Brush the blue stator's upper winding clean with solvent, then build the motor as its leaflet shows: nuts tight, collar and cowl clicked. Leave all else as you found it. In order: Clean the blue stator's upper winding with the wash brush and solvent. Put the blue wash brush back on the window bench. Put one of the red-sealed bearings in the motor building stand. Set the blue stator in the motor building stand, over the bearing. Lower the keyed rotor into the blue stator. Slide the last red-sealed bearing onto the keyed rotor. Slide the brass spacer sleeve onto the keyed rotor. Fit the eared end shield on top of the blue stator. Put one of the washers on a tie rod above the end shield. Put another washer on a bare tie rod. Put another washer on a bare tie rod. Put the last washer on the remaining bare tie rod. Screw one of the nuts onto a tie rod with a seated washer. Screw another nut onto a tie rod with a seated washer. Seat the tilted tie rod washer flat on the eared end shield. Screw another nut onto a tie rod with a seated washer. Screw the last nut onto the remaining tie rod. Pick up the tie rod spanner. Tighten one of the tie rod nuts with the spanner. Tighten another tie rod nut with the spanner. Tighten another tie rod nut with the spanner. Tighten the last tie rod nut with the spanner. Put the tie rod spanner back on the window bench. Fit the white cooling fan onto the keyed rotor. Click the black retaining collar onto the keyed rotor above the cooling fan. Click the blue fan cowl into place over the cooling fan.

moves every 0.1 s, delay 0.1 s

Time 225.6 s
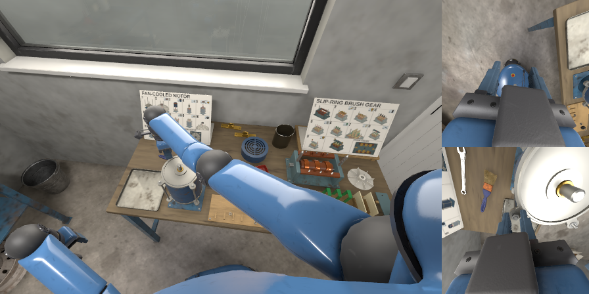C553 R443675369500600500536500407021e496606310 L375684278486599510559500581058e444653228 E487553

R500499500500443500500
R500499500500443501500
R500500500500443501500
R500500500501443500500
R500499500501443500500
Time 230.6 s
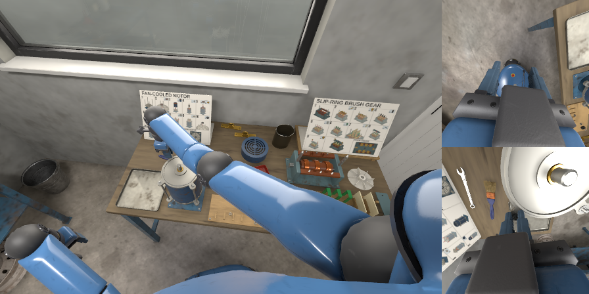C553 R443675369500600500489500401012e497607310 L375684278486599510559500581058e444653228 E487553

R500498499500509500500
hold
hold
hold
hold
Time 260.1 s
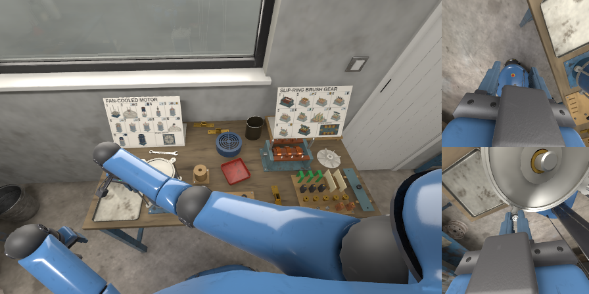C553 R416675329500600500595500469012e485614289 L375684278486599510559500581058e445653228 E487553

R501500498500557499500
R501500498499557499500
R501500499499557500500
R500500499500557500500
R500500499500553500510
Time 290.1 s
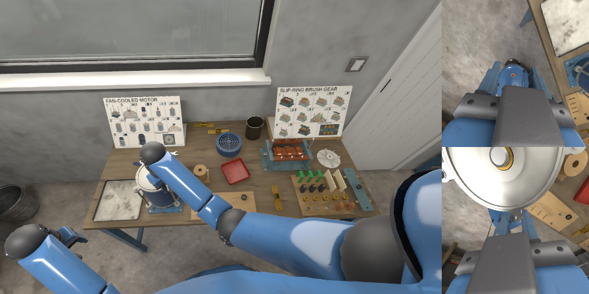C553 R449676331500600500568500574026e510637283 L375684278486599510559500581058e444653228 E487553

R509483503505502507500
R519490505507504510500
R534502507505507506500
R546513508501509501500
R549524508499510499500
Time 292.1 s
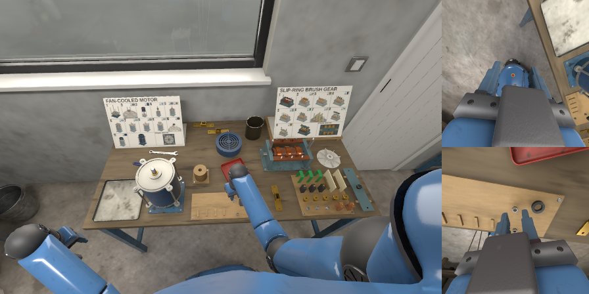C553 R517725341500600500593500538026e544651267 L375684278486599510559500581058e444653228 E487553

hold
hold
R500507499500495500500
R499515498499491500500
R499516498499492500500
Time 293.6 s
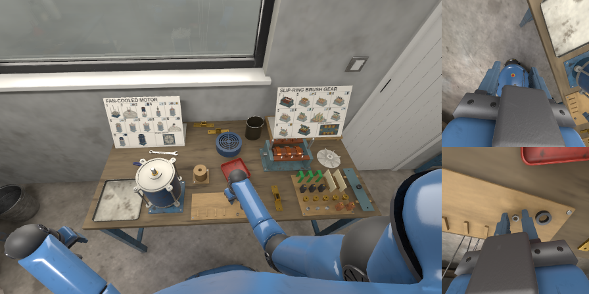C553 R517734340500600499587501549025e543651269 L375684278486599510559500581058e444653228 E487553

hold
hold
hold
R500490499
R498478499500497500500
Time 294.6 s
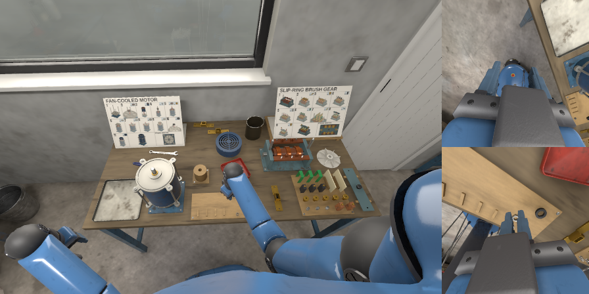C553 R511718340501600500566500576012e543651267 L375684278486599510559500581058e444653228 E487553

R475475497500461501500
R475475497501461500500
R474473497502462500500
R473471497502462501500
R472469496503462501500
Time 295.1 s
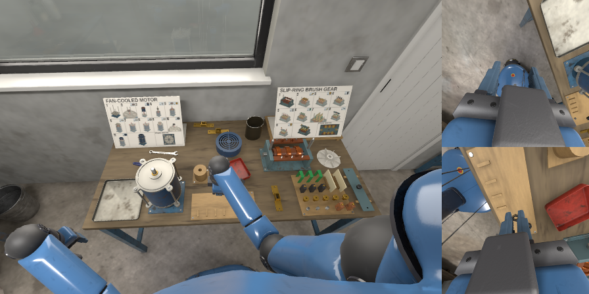C553 R497703338500600502498498600012e539650269 L375684278486599510559500581058e444653228 E487553

R471468496504462501500
R470467496504462501500
R469468496504462501500
R469470496504462500500
R469474495504462500500
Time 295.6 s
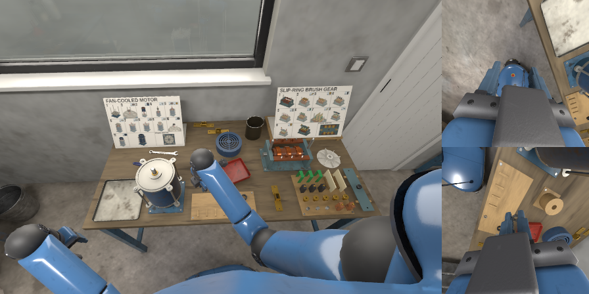C553 R480686336495600507432491572012e532649272 L375684278486599510559500581058e444653228 E487553

R468477495504462500500
R469480496504461499500
R469482496504461498500
R469485495503462497500
R470488495502463496500
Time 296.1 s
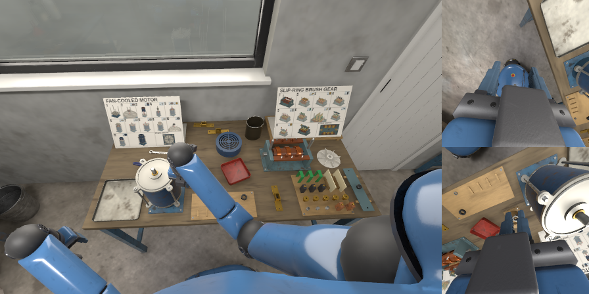C553 R463673334491599509401490506012e522645277 L375684278486599510559500581058e444653228 E487553

R472491495500464495500
R475496495497467494500
R484503496496478494500
R494509498496490494500
R499507499
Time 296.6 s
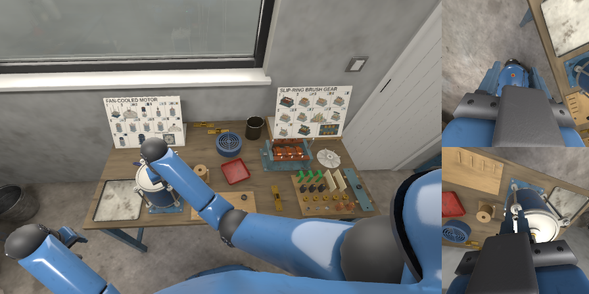C553 R449670331498600503414499448012e510638283 L375684278486599510559500581058e444653228 E487553

R501502500499499499500
hold
hold
hold
R501500498500500501500
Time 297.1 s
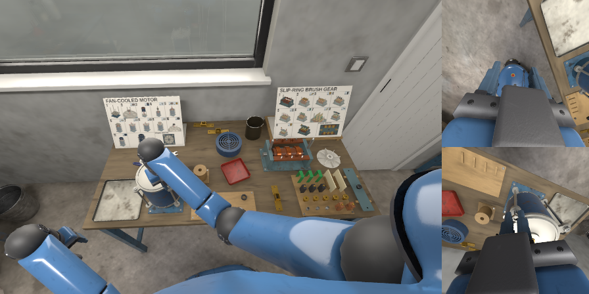C553 R449672331501600500416501445012e509637284 L375684278486599510559500581058e444653228 E487553

R502500497
R502501498
R501503500
R500504500
R500504500
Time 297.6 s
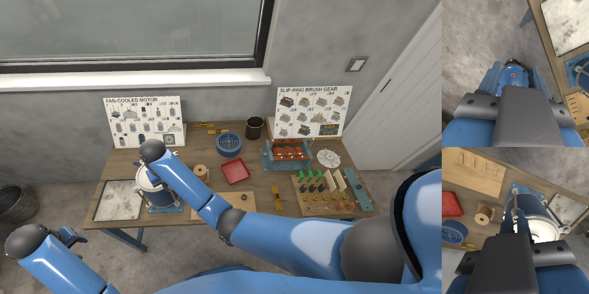C553 R450673330500600500416500445012e510637283 L375684278486599510559500581058e444653228 E487553

R500503500
R501503500
hold
hold
R501501500500523500500
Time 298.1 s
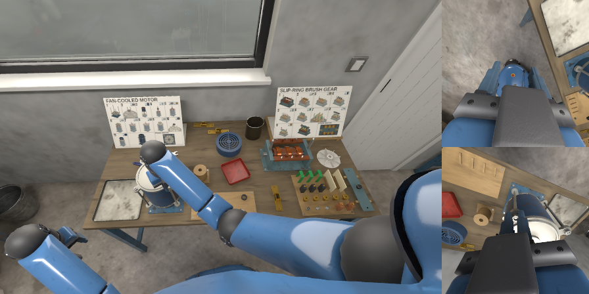C553 R449674330500600500416500445012e510638283 L375684278486599510559500581058e444653228 E487553

R501501500500546500500
R501501500500553500500
R501501500499554500500
R501501501499555500500
R501501501499555500500
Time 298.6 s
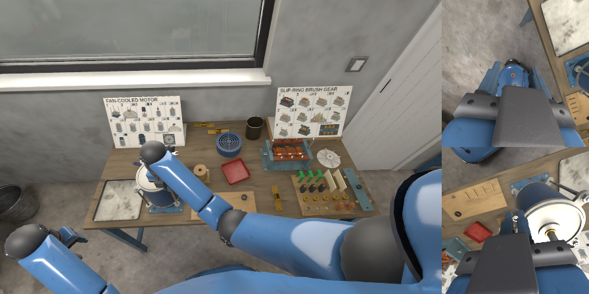C553 R449674330499600500401499516012e510638283 L375684278486599510559500581058e445653228 E487553

R501501501499555500500
R501501501499554499500
R502501501499555499500
R502501501500555500500
R502501501499554500500
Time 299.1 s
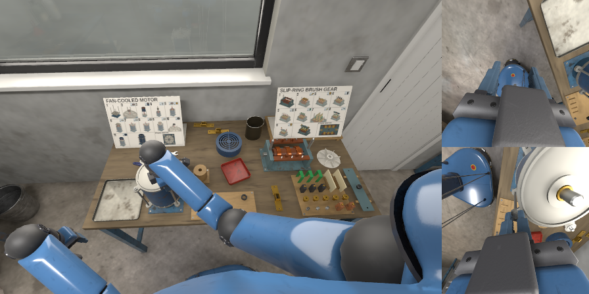C553 R449674331499600500464500593012e510637283 L375684278486599510559500581058e445653228 E487553

R502501500499555500500
R502501500499555500500
R502501500499554499500
R502501500499554499500
R502501500499555500500
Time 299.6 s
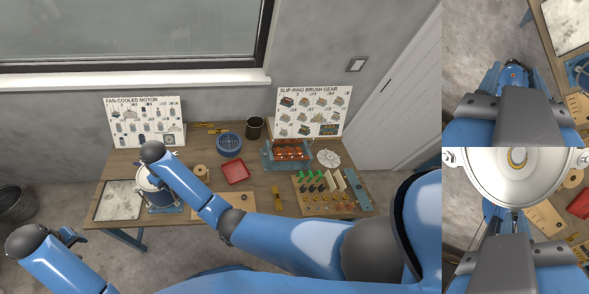C553 R449674331499600501561500579012e510637283 L375684278486599510559500581058e444653228 E487553

R502501500499555500500
R502501499499555500500
R502501499499555500500
R502501499499554500500
R502501499499554500500
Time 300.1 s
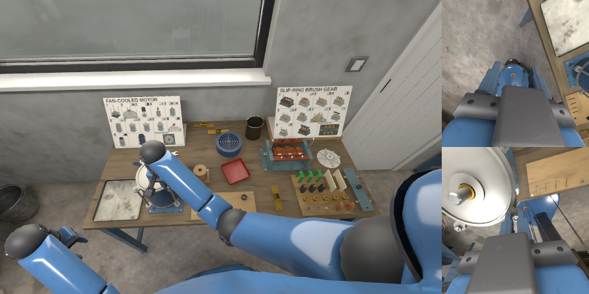C553 R449674331500600501599500488012e510637283 L375684278486599510559500581058e444653228 E487553

R502501499499555500500
R502501499499555501500
R501500499499554501500
R501500499499554500500
R501500499499555500500
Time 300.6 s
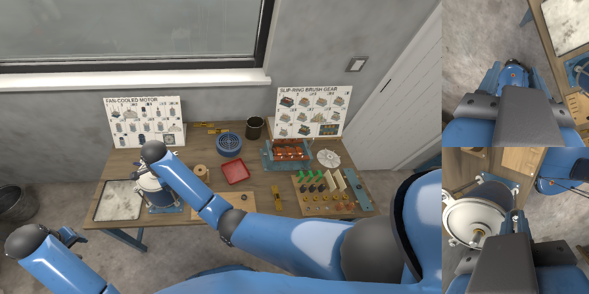C553 R450674331499600500541501409012e510638283 L375684278486599510559500581058e444653228 E487553

R501500499499554500500
R501500499499550500510
R501500500500531499509
R501500500500511499500
hold
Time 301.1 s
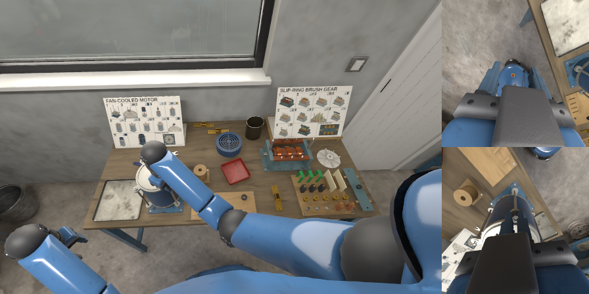C553 R450675331500600501456501410018e511638282 L375684278486599510559500581058e444653228 E487553

hold
hold
hold
hold
R500500500500475500500
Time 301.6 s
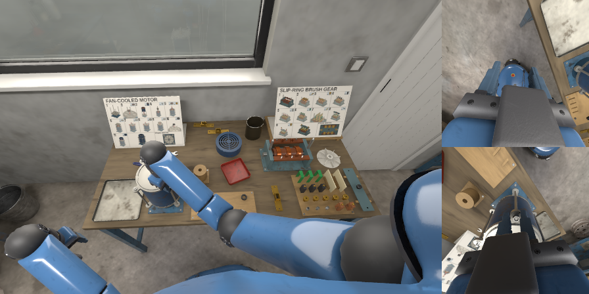C553 R450675330500600500454500411021e510638282 L375684278486599510559500581058e444653228 E487553

R500500500500451500500
R500500500500444500500
R499499500500443500500
R499499500500443501500
R500500500501443501500
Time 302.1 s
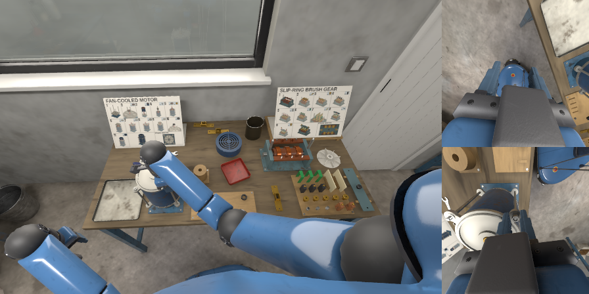C553 R450675330500600500532500405021e510638283 L375684278486599510559500581058e444653228 E487553

R501500500501443500500
R500500500501443500500
R500500500500443500500
R500500500500443500500
R500499500501442500500
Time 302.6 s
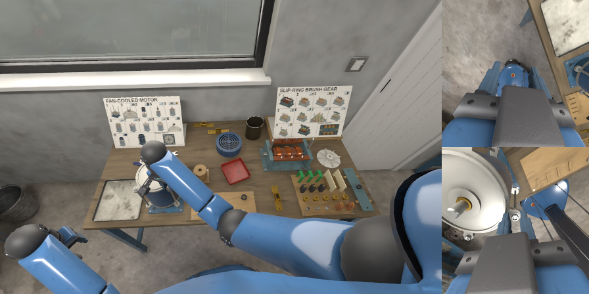C553 R450675331499600500599501484021e510638283 L375684278486599510559500581058e444653228 E487553

R500499500501442500500
R500500499501443500500
R500500500501443500500
R500500500501443500500
R500500500501443500500
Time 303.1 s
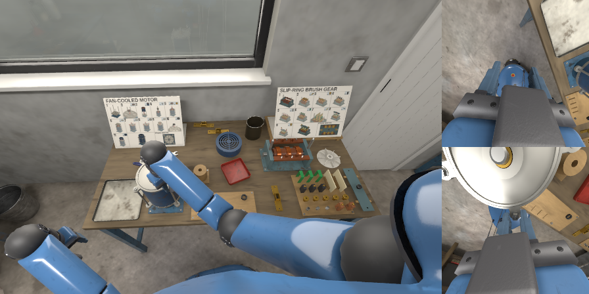C553 R449675331499600500559500580021e510638283 L375684278486599510559500581058e444653228 E487553

R500500500501443499500
R500499500501443499500
R500499500500443500500
R500500500500443500500
R501500500501443500500
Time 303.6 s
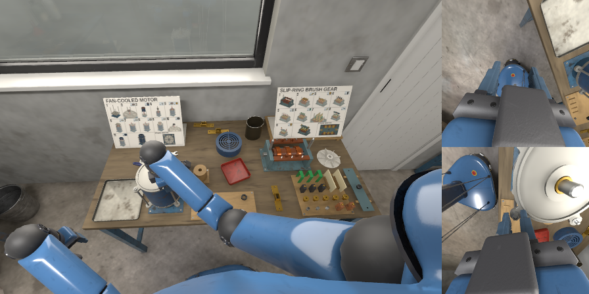C553 R449675331500600500456500590021e510638283 L375684278486599510559500581058e444653228 E487553

R501500499501443500500
R500500499500443500500
R500499500500447500479
R500499500501467500500
R500500500
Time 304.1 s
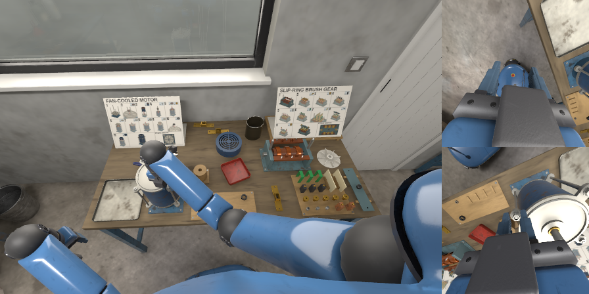C553 R449675331500600500400500505021e510638283 L375684278486599510559500581058e444653228 E487553

R500500500500498500500
hold
hold
hold
hold
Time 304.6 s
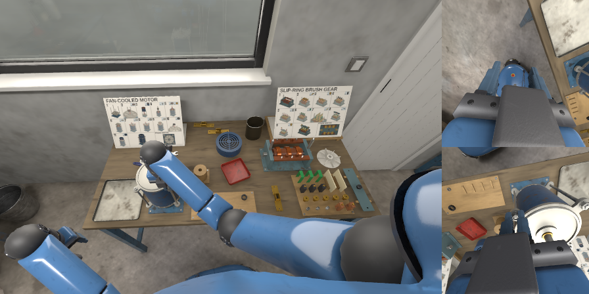C553 R449675331499600500400499494012e510638283 L375684278486599510559500581058e445653228 E487553

R501500500500525500500
R501500500499549500500
R501500500499557500500
R502500500499558500500
R502500500499558500500
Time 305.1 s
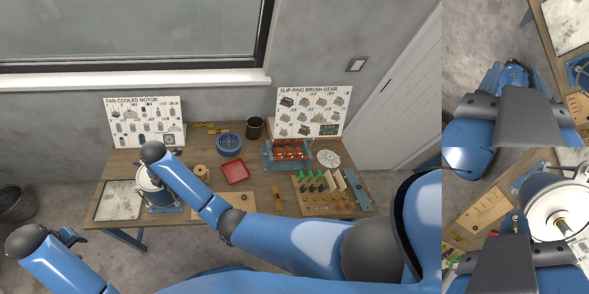C553 R449675331499600500413499550012e510638283 L375684278486599510559500581058e444653228 E487553

R502500500499557500500
R502500500499558499500
R502500500499558499500
R502500500499557500500
R502500500499557500500
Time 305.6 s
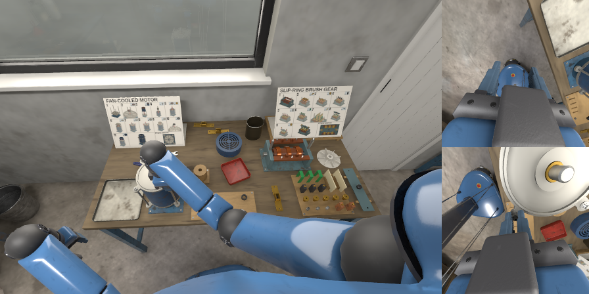C553 R449675331499600500505500600012e510638283 L375684278486599510559500581058e445653228 E487553

R502500500499558500500
R502500500499558500500
R502500500499558500500
R502500500499558500500
R502500500499558500500
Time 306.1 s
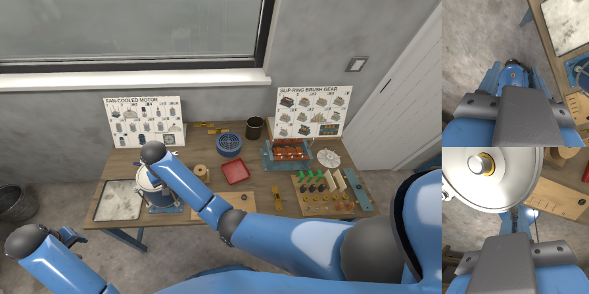C553 R449675331499600501591500542012e511638283 L375684278486599510559500581058e445653228 E487553

R502500500499558500500
R501500500499558500500
R501500500499557500500
R501500500499557500500
R501500500499557500500
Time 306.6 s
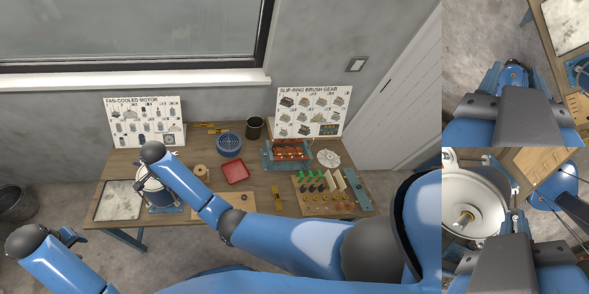C553 R449675331499600501579501439012e510638283 L375684278486599510559500581058e444653228 E487553

R501500500499558500500
R501500500499558500500
R501500500499557500500
R501500500500553500510
R501500500500533500509
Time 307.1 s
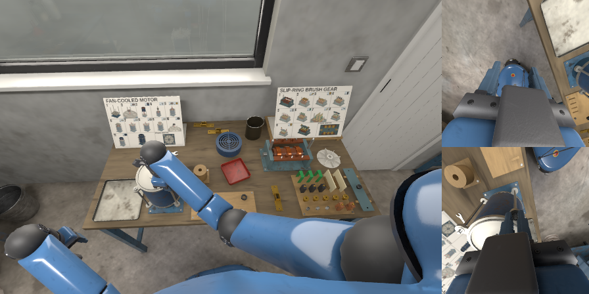C553 R449675331499600500482500402012e510638283 L375684278486599510559500581058e444653228 E487553

hold
hold
R501500500500500500500
hold
hold
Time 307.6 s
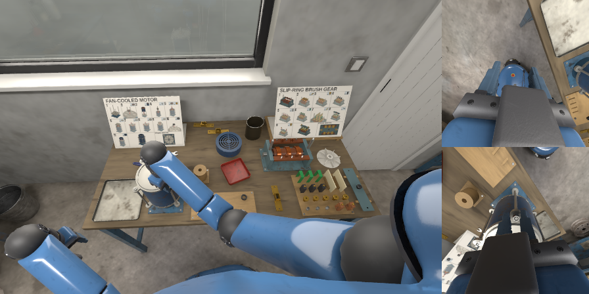C553 R450675331499600500454500411021e510638282 L375684278486599510559500581058e444653228 E487553

hold
hold
hold
R500499500500476500500
R500499499500452500500
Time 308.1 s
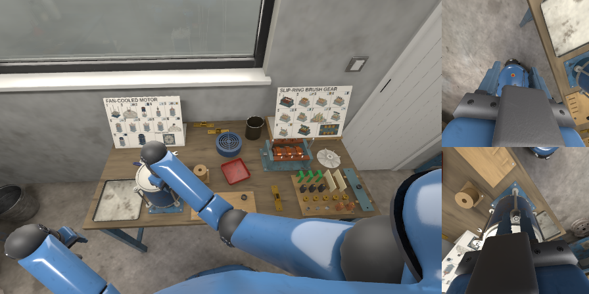C553 R450675331499600500454500411021e510638283 L375684278486599510559500581058e444653228 E487553

R500500499501444500500
R500500500501442500500
R500500500500443500500
R500500500500443500500
R500500500501443500500
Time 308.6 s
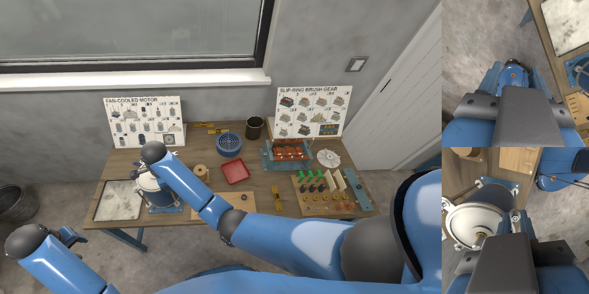C553 R450675331499600500551500414021e510638283 L375684278486599510559500581058e444653228 E487553

R500499500501443500500
R500499500501443500500
R500500500501443500500
R500500500500442500500
R500500500500442499500
